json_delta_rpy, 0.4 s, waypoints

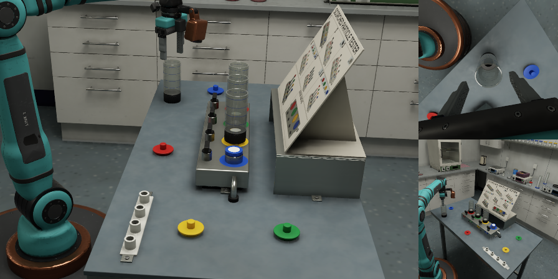R 183 471 167, 0 0 -100, -3 100 0, 78. Base. Camera 1331 -956 753, -51 74 -44, 81 58 2

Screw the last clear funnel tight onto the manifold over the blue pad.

{"arm": {"position": {"x": 0.7, "y": 0.3, "z": -51.5}, "rotation": {"roll": 0.0, "pitch": 0.1, "yaw": 0.0}}, "base": {"forward": 0.0, "left": 0.1, "turn_left": 0.0}}
